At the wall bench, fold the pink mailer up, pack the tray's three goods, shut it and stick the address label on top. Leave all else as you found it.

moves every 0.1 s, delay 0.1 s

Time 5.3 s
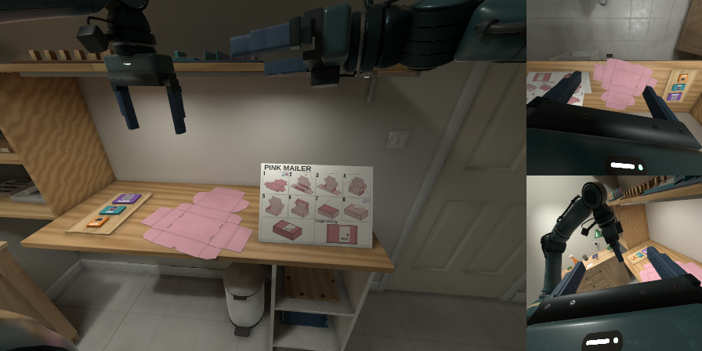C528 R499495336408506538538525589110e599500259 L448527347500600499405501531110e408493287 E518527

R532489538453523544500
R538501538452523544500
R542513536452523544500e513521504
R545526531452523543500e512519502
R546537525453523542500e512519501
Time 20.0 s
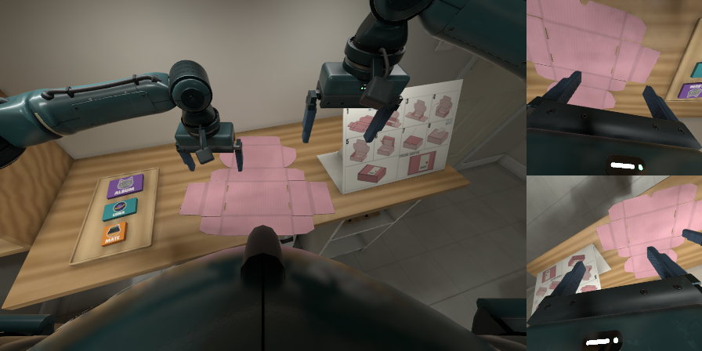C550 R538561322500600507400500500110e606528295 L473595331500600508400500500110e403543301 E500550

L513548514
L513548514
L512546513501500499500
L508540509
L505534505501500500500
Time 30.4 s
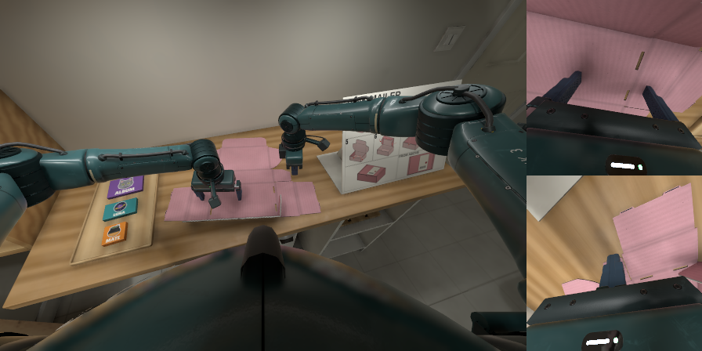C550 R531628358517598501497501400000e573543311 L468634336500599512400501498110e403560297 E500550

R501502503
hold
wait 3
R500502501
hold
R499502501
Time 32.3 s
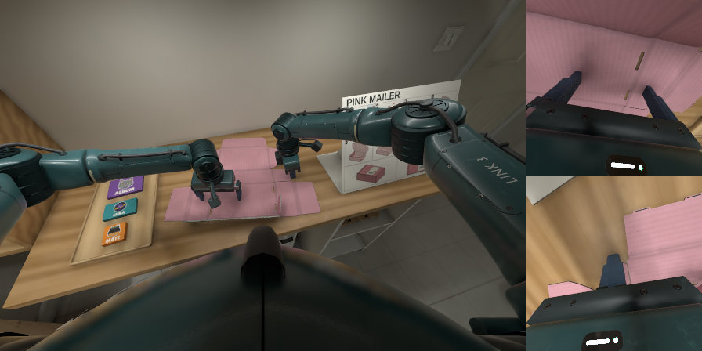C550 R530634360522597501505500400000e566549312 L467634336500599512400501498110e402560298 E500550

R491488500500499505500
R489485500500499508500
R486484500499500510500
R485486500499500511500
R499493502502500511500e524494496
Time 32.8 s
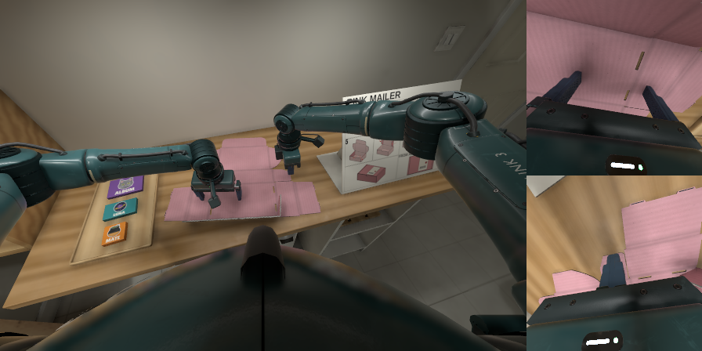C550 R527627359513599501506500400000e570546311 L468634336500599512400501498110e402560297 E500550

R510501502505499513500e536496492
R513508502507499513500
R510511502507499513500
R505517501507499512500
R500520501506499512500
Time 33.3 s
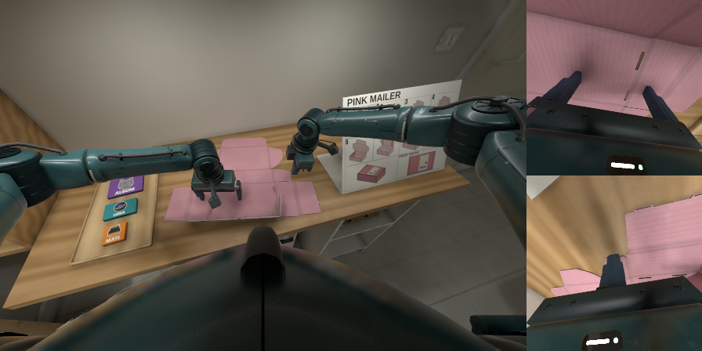C550 R531629360490599511506512401000e585546307 L468634336500599512400501498110e403560297 E500550

R494515500504499509500
R489504501501499507500
R485493501500498507500
R486486501499498508500
R480480500497499509500
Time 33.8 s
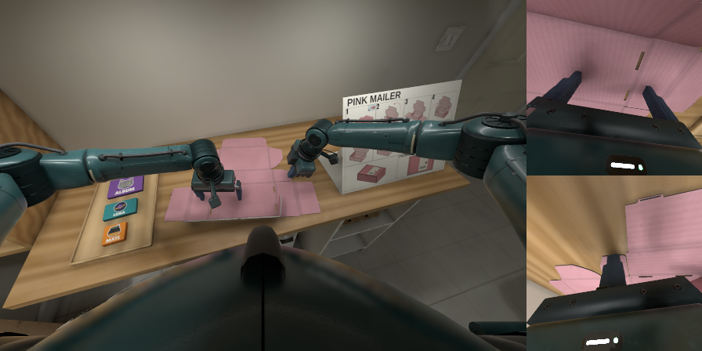C550 R527632359475595516506518402000e591551304 L468634335500599512400501498110e403560297 E500550

R470480500495499509500e492497504
R458487501493499507500e476499510
R453498503492499505500
R457517502494499503500
R469532500497500501500
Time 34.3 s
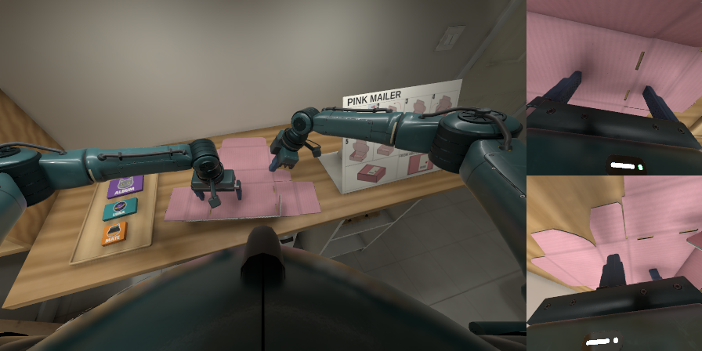C550 R508625360462592506506508401000e583551308 L468633336500599512400501498110e403560297 E500550

R483526500
R494508499500502499540 L497512496498502501460
R498486489497512495540 L498495497498501501460
R498471477494523490540e505463506 L499474499499499501460e496485502
R499471475493530490540e503462505 L499453500500497500460e492476501
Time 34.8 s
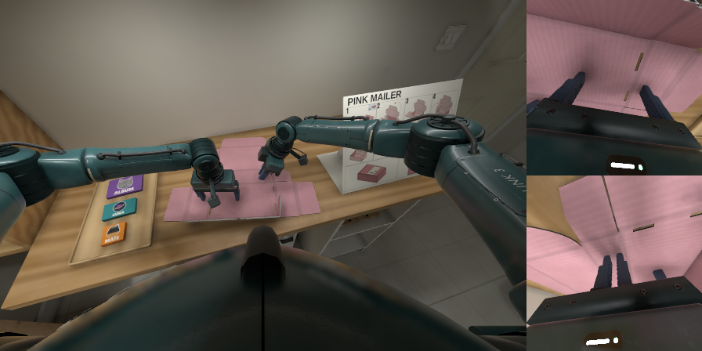C550 R501629355467594505495504400015e575554308 L468632334500600510400500498094e402559297 E500550

R501484478494533493540e499475503 L497449494500497499460e489476498
R500494483494535496540e496485502 L489465479500498497460e477485486
R499497485494536496540e494487502 L481485463499500496460e466492474
R498496485494536496540e492490502 L476497452499501495460
R498496484494535496540e490491502 L476500450499501494460
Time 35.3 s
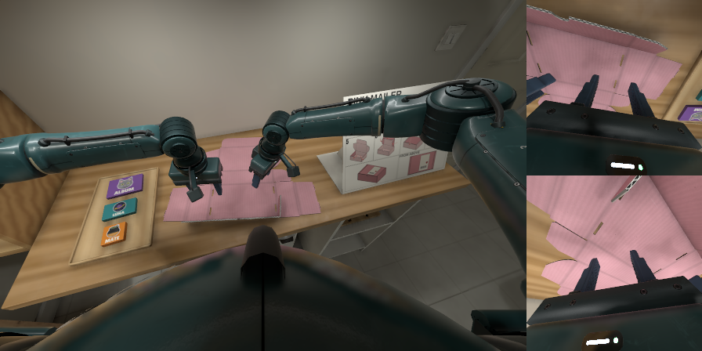C550 R501622345483598510438497421060e574541310 L462614324504599510400505495049e393550292 E500550

R501500487495535497540e491493502 L477500451499500494460
R504505491497536497537 L477502453500500495465
R506509493497536497500 L482517461503501495500
R507510496498534497500 L488531474508501495500
R506518498498526498500 L494539492512501497500
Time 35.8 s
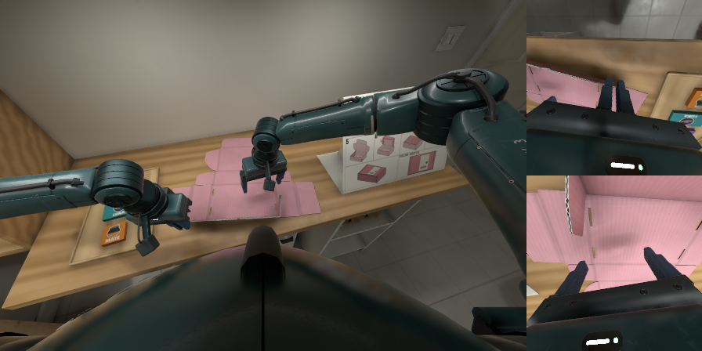C550 R502623340495599511404498474105e570538311 L451618301514598513401515496004e376549270 E500550

R504526498499516498500 L497536507515501499500
R502531499500507499500e492515500 L499524510511500500500
R500529500500502500500e491515500 L500509505505500500500
R500519500
hold
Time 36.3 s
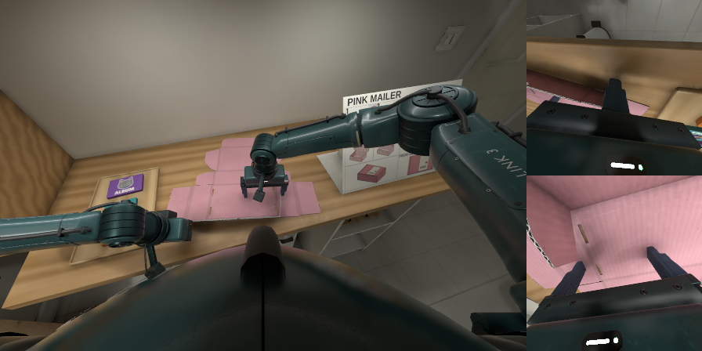C550 R504634340500599511400501494110e566544312 L450630303516594530401517500000e374555264 E500550

hold
hold
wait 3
L499501503
hold
hold
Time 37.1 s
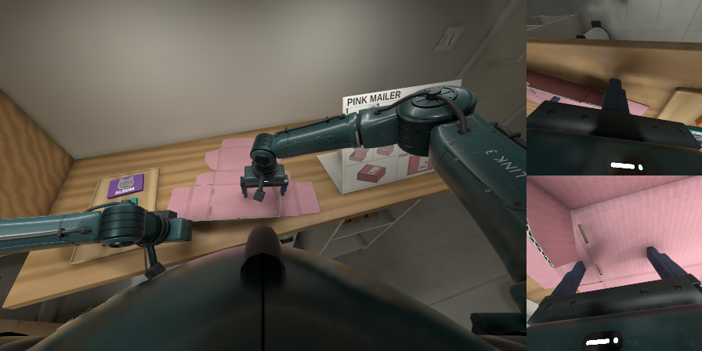C550 R504633340500599510400501494110e566544312 L450630303516594530401517500000e374555264 E500550

L500501502
hold
L499500511501500500500
L498498531504500500500
L501494544503501498500e506495516
L509486544498502494500
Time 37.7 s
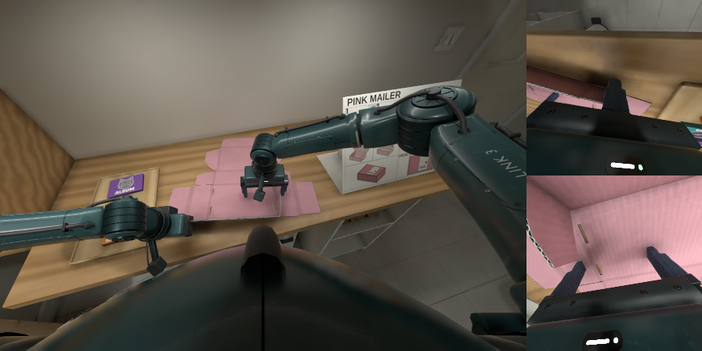C550 R504633340500599511400501494110e566544312 L450630308516593532401517500000e374555266 E500550

L517483534493503491500
L524486524489502491500
L527494514485502491500
L528499506484501492500
L528505497485501493500
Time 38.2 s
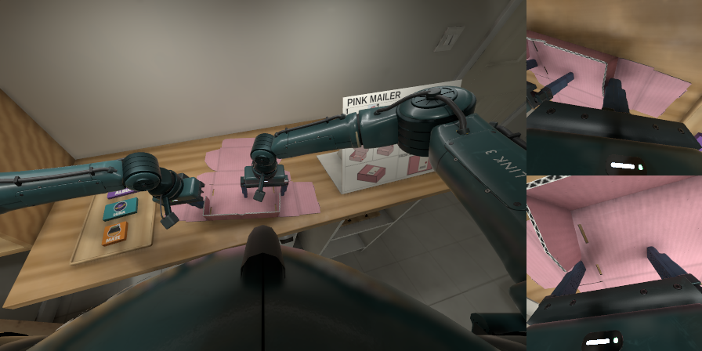C550 R504634340500599510400501494110e566544312 L459624323529594518405530500000e380553277 E500550

L531511486489501494500
L527513482493500496500
L514508489
L499501509500500502500
L485494536503500506500
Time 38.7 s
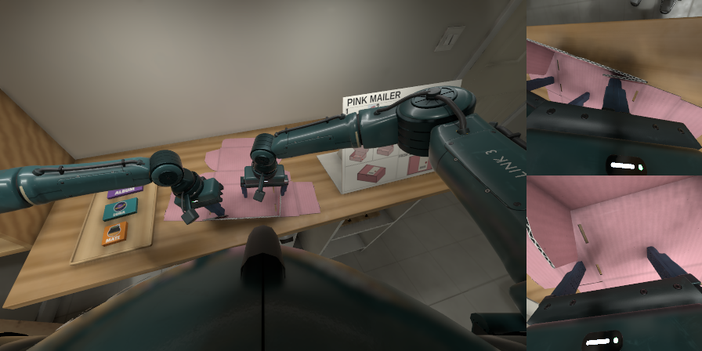C550 R504634340500599510400501494110e566544312 L472627318538593502407538495000e387558284 E500550

L476491552505505511500e510487516
L468492550506517515500e513484519
L466496539505530517500
L468500528504539516500
L472502520503544515500
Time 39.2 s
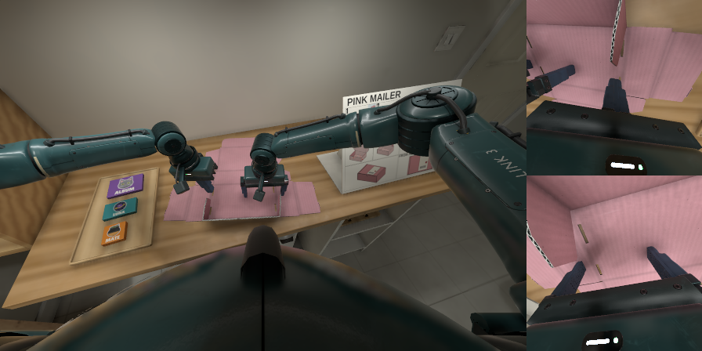C550 R504633340500599510400501494110e566544312 L460623338520598504404518520000e392552291 E500550

L473503518502546514500
L474503519501546514500e510492510
L474506519499546514500e512492511
L475509519496546515500
L477513519493545516500
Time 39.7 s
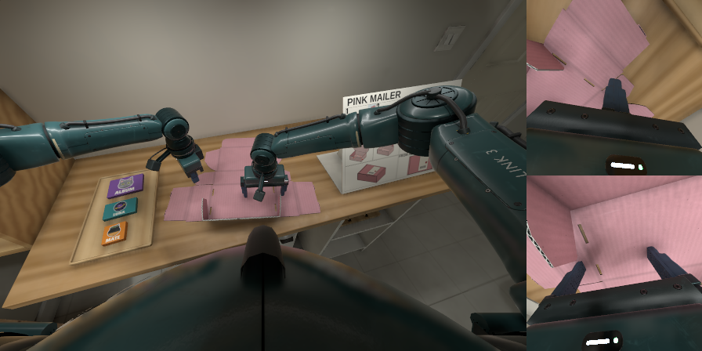C550 R504633340500599510400501494110e566544312 L446625347497600501447497585000e397548297 E500550

L482512517492537514500
L491507510495520508500
hold
hold
L500502501
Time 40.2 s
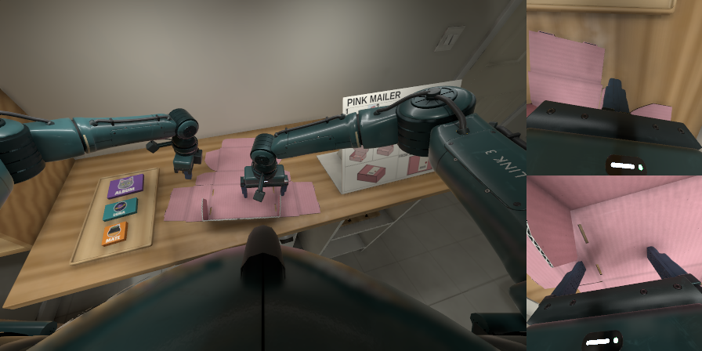C550 R504634340500599510400501494110e566545312 L439628353479598499495500600000e404549301 E500550

hold
hold
L500503501
hold
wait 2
L500508502
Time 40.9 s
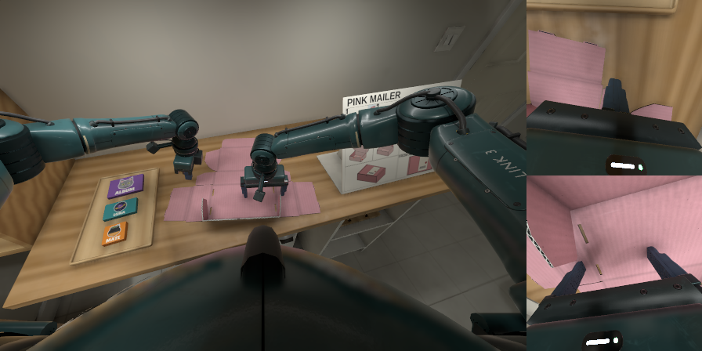C550 R504634340500599510400501494110e566545312 L439629353479598499494500600000e404549301 E500550

L501514502
L501518501
L503516501
L508511502
L514506502
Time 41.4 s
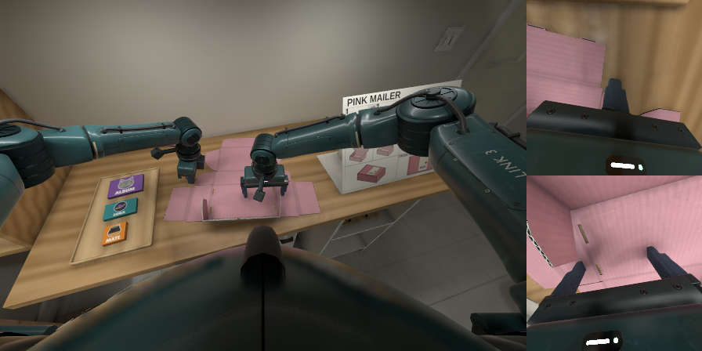C550 R504634340500599511400501494110e566545312 L439634353478598499494500600000e406552302 E500550

L514506502
hold
hold
L508501501
L508495501500501497500e499495501
L509489502500501494500e495492499
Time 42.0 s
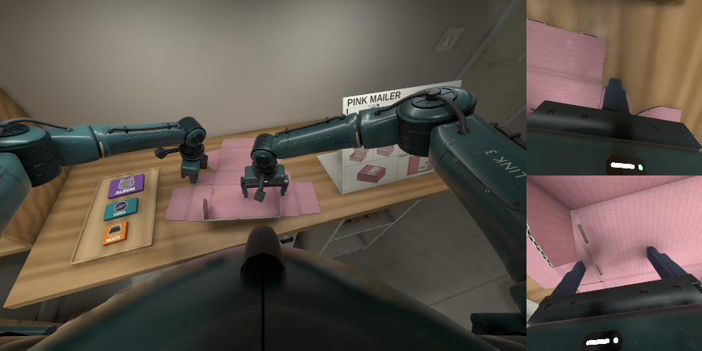C550 R504634341500599511400501494110e566545312 L441634353477597499494500600000e408552303 E500550

L511486502500501491500e492493497
L514485502500501490500e491492496
L515486502500501488500e489495494
L506495501501501485500
L495506500501501483500
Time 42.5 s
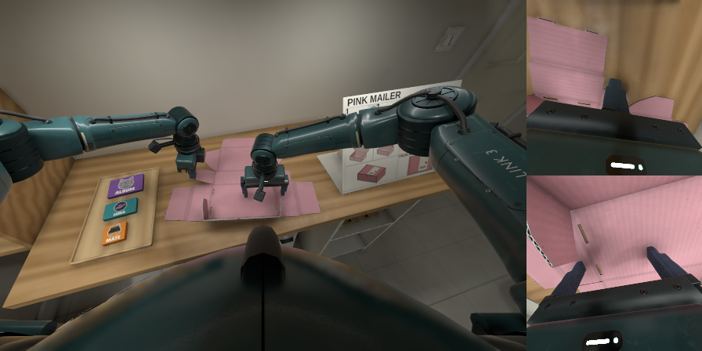C550 R504633340500599511400501494110e566544312 L443627354488599499494500600000e403548301 E500550

L487514500500500484500
L489515501500500485500
L494512501500500490500
hold
hold
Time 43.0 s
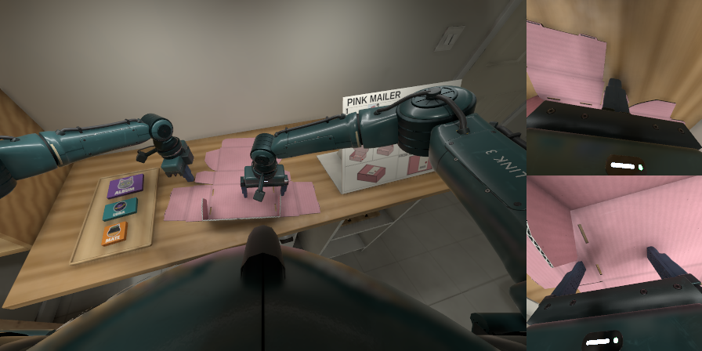C550 R504633340500599510400501494110e566544312 L440631353514599500495500600000e394553293 E500550

hold
hold
L501508502500500498500
L504513503500500496500
L508511503500500495500
L511503503500500495500
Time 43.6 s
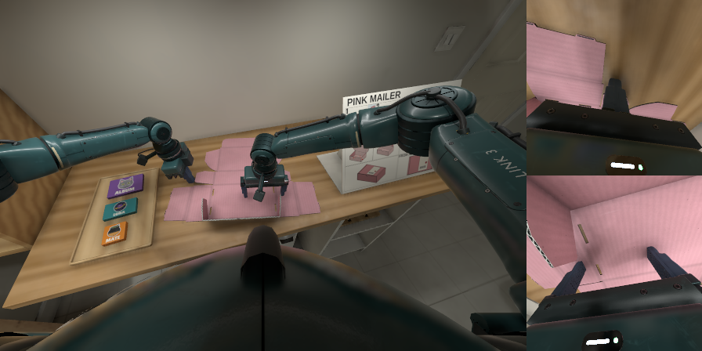C550 R504633340500599510400501494110e566544312 L440634353517599501495500600000e394555293 E500550

L513496502500501494500
L517488502501501491500
L528481502501501489500
L536481503501500490500e503496504
L544488507504500492500e509499508
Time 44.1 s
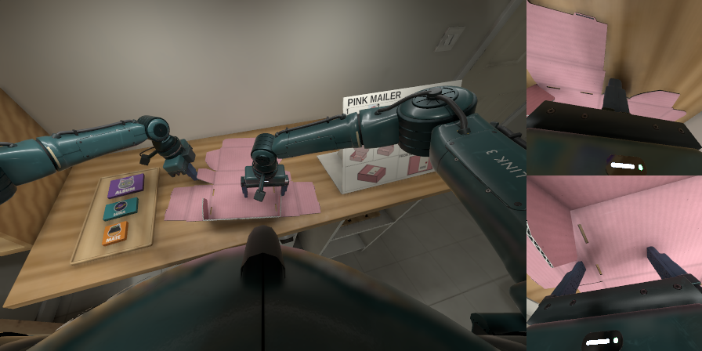C550 R504633341500599511400501494110e566544312 L447629354529596502495499600000e394555292 E500550

L547497510507500494500e514503511
L542517508
L532532504
L517527502
R501512501500499501460 L506508500500498500540
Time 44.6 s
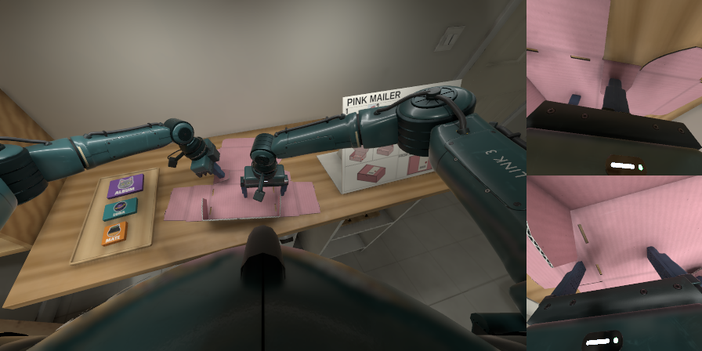C550 R504633340500599511400501494110e566544312 L468632356537593508495493600000e402559298 E500550

R506496506499494500460 L507492488496488504540
R514480513499487499460 L509477475492476508540
R521474517499476498460 L506473475492468508540e494476502
R524480515498465496460 L503482479494466505540
R526490516498460495460e514492498 L502493484494465503540
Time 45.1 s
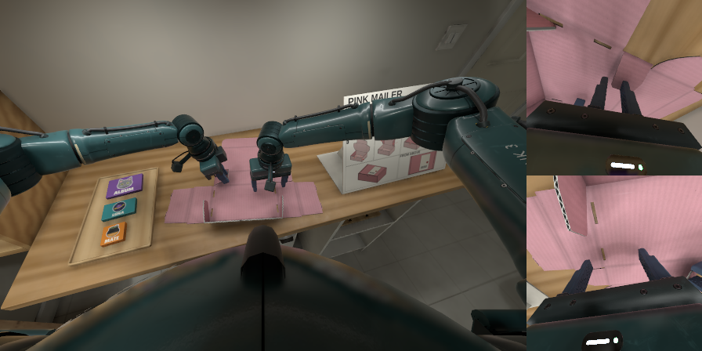C550 R509627344500600509403502476078e571541311 L471624348525596510467499594028e401552298 E500550

R526494516497459495460e511494498 L503497486494464502540
R525497515496459494460e506498499 L503497485494464502540
R524500515495459493460 L503497485495465502540
R522506515495460491460 L500501488495465502540
R521509516494460490467 L497504492496464502537
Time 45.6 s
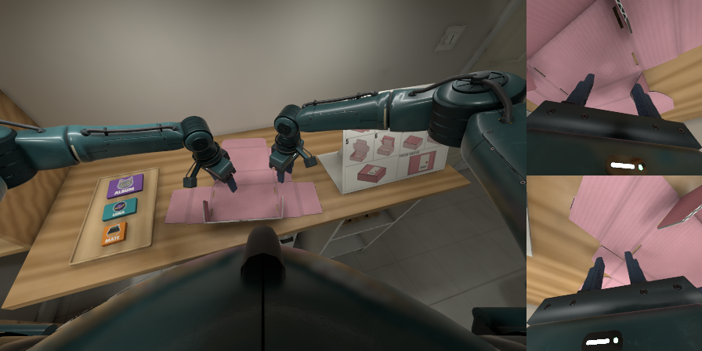C550 R522624352505600504444506417033e576539310 L472622340512599512417503556073e402550299 E500550

R520512515494460489500 L495508493497464502500e506503503
R519510515494463490500 L494511494498466503500
R512506510496476493500 L495518496499475502500
L496527498499485501500
L498531499
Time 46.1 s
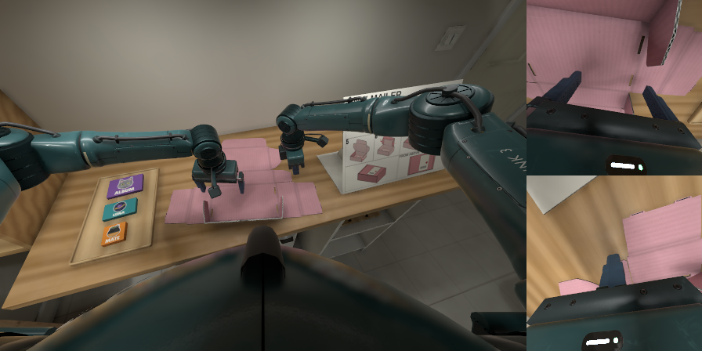C550 R532628359520598501504500400000e570544311 L470627337500599511400500500110e404553300 E500550

R500500500 L500529500500498500500
L500518500
L499517500
hold
hold
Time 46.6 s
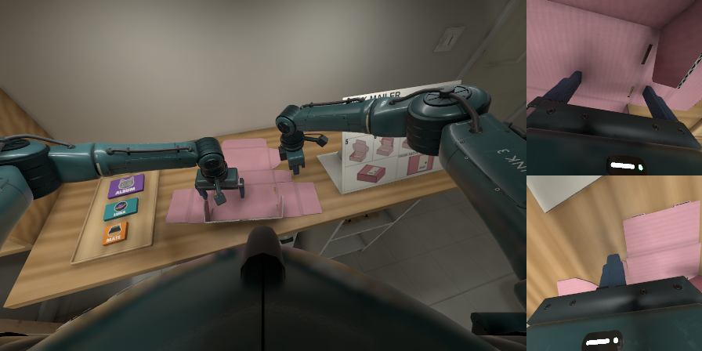C550 R532628359521598501505500400000e570544312 L470634337500599511400501495109e406558300 E500550

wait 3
R500501503
hold
R500502502
hold
hold
R501508502500499500500
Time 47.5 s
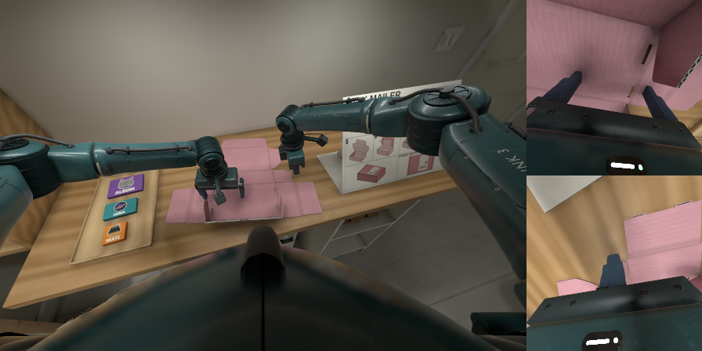C550 R532628359521598501505500400000e570544312 L470634337500599511400501495109e406558300 E500550

R501514502
R501517501500499500500e495506501
R500516501499499500500
R497510501
R493505501
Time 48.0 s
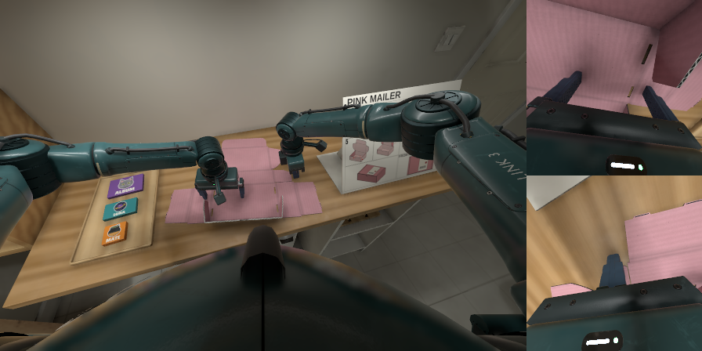C550 R533634359521598502507500400000e569546312 L470634337500599511400501495109e406558300 E500550

R489505501
R486505500500499501500
L500517500
R491505500
hold
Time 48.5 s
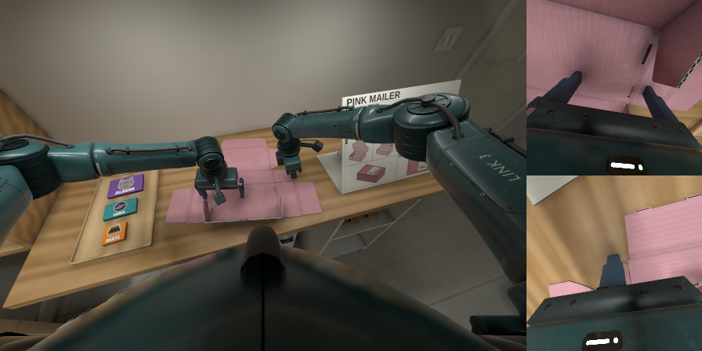C550 R531634360522597502507501400000e566547312 L470634337500599511400501495109e405558301 E500550

hold
R491500500
R491494500
R490488500499500505500
R488486500499500508500
R486486499499499511500
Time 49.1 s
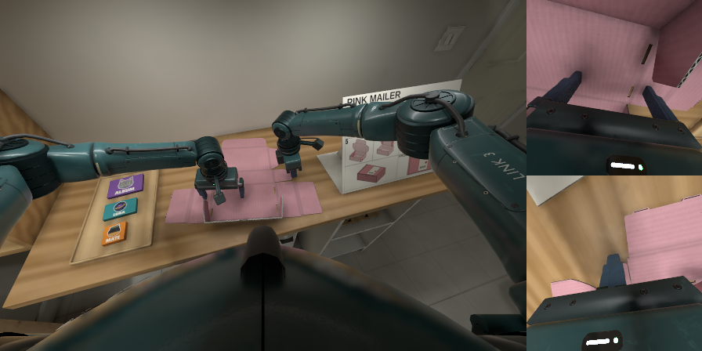C550 R531631359522598502506500400000e567545312 L470634337500599510400501495109e405558300 E500550

R485487499499499512500
R495496500502499515500
R507506502506499517500e541500490
R514514503508499517500e545505486
R510514503509498516500e539508485
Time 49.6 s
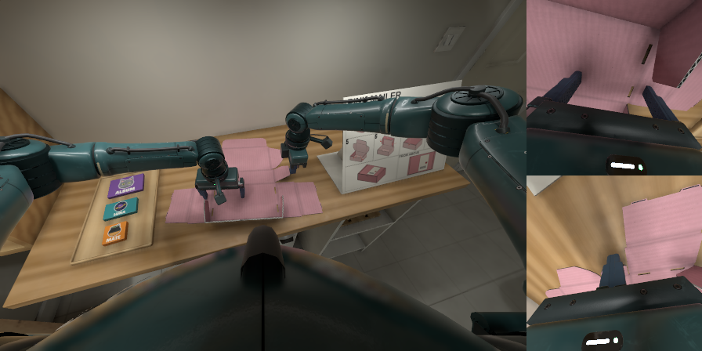C550 R530627359500600506507506400000e580543310 L470634337500599511400501495109e406558300 E500550

R504511502506499510500e523507490
R501505502502500504500e507502497
R500502502
hold
R500502502
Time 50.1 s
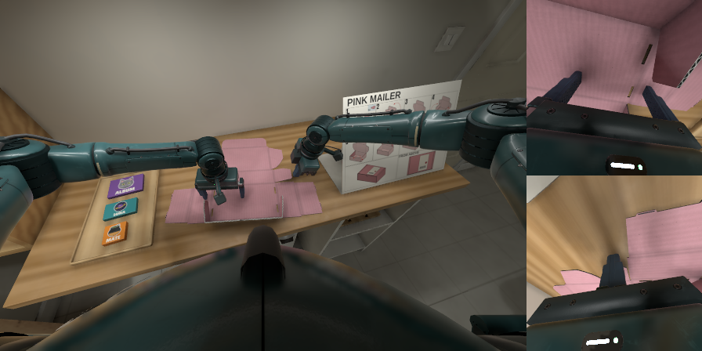C550 R532631359485598515507516402000e590545306 L470634337500599511400501495109e406558300 E500550

R499508502500499502500
R496513502501499504500
R493510501501499505500
R489503501500499505500
R487494501499499506500
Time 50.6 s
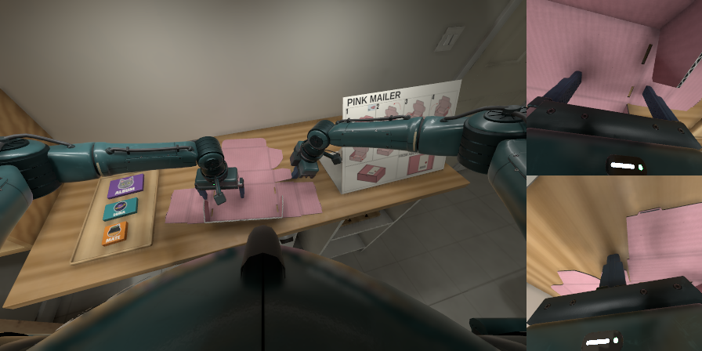C550 R530634359480597516507518402000e591548305 L470634337500599511400501495109e406558300 E500550

R484486501499499508500
R475481500497498510500
R467481500495498510500
R458488501493498508500e476503510
R453499502492499505500e465507512
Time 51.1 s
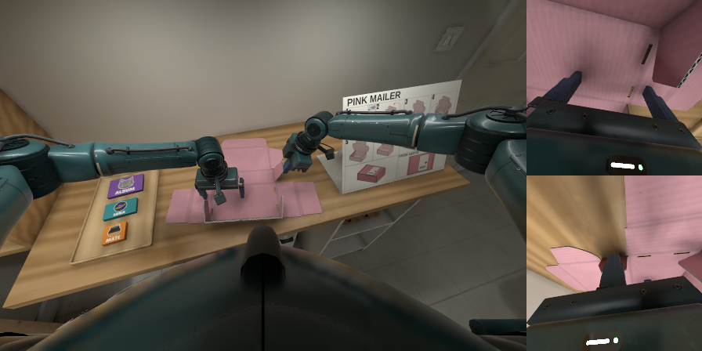C550 R519625359465593511507514401000e591549305 L470634337500599511400501495109e406558300 E500550

R456518502494500503500e461516510
R468533500497500501500e467522505
R484526500499500500500
R494510502499503499500
R498499505494516496500
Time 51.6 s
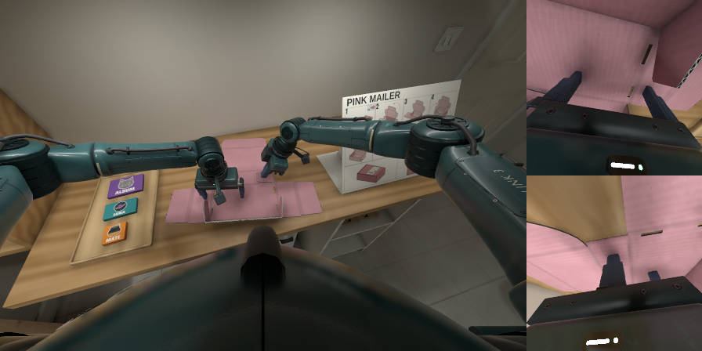C550 R503632359463593504507508401000e575555310 L470634338500599511400501495109e405558301 E500550

R500490510490531492500
R502485516489540490500e480479506
R505485519490543491500e479480505
R505490522492544492500e475488504
R505494524493544493500e473495502
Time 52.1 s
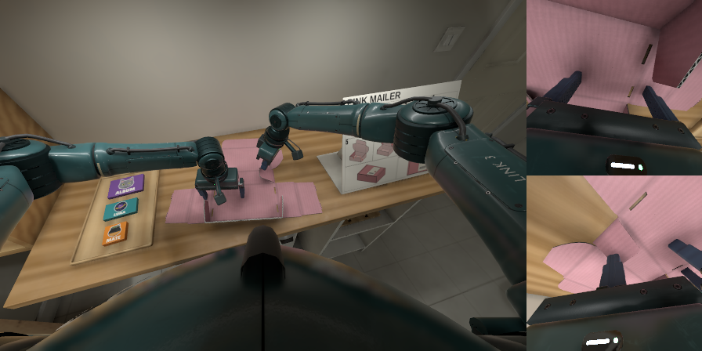C550 R504626365479598507449495414000e567548312 L470634337500599511400501495109e406558301 E500550

R506496523493544494500e470497501
R509499520494544494500
R516506513496544494500
R522513505497541495500
R517511502499526497500
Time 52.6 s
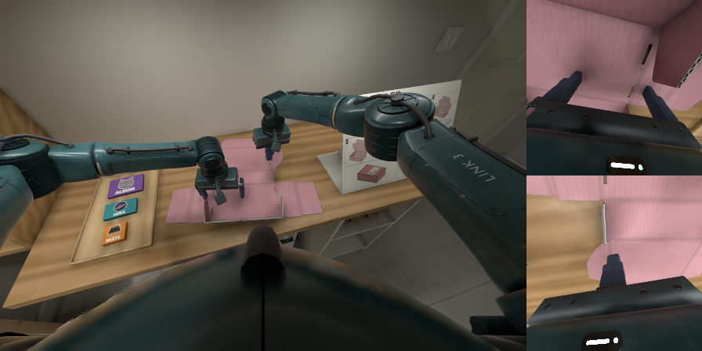C550 R510625373496600507403498477000e554547312 L470634337500599511400501495109e406558300 E500550

R507505501500510499500
hold
R500502502
R500502501
R500502495
R501501489
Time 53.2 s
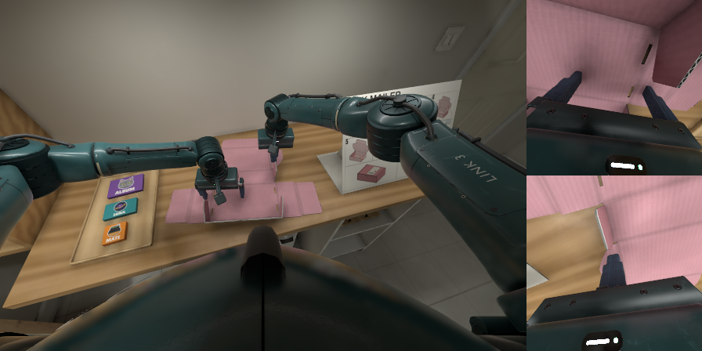C550 R513627373499600508400500493000e555547312 L470634337500599511400501495109e406558300 E500550

R501496487502500500500e518481501
R501490487505500500500e521476501
R501488484506500500500e524476500
R501489480506500501500e522476498
R501491474507500501500e521476497
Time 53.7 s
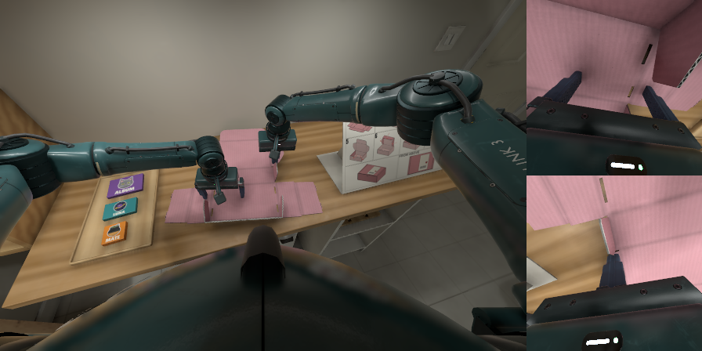C550 R513622367499599516400500493000e565538312 L470633337500599510400501495109e406557300 E500550

R502496470507500500500e518479496
R502500468507500500500e514482496
R503506468507500501500
R503511471507499501500e512497497
R503514477506500500500e510508499
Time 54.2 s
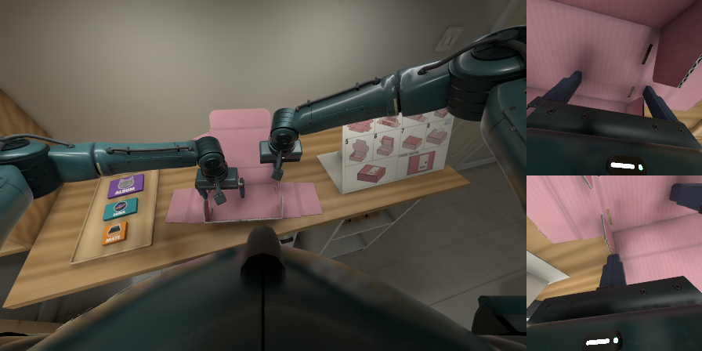C550 R514617353498594533400500493000e574526311 L470634337500599511400501495109e406558301 E500550

R502512487e507510500
R501509497500500500500
hold
hold
L496504494507499501460
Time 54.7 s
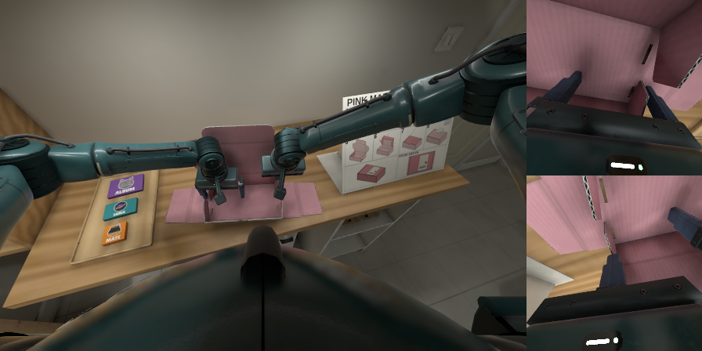C550 R514619347497592539400500493000e577528310 L470634337500599511400501495109e406558301 E500550

L493493488514498501460
L489490487518499502460e480494488
L490490492519499501460e484496489
L490496494518500501460
L490500495518500501460
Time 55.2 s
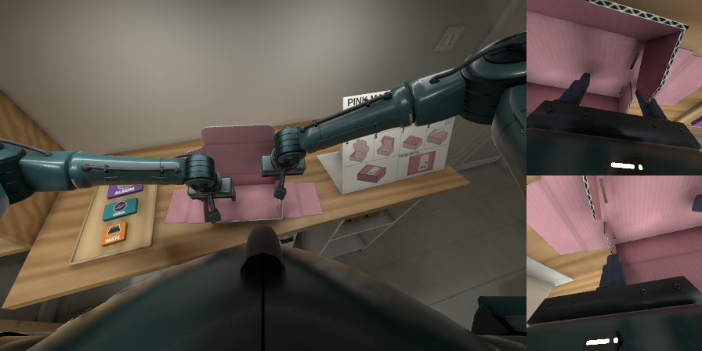C550 R515619346497592538400500493000e578528309 L467630332498594533400500494077e399556296 E500550

L490501496518500501462
L491501498517500501500
L492504507512500501500
L494509518507500501479e501503500
L496512523
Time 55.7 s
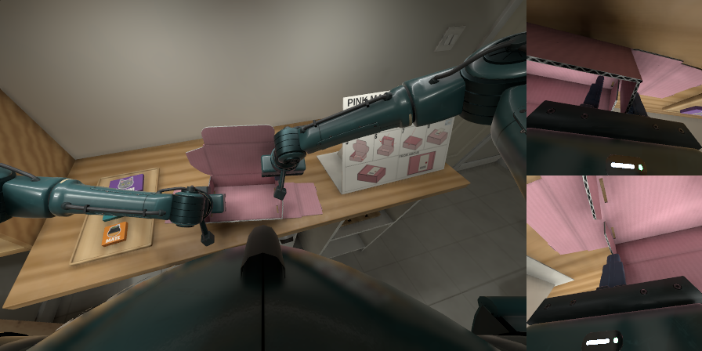C550 R515619346497592538400500493000e578528309 L462631331496581559400500494032e394561290 E500550

L497515521
L498514512500500500500
L499511504
hold
hold
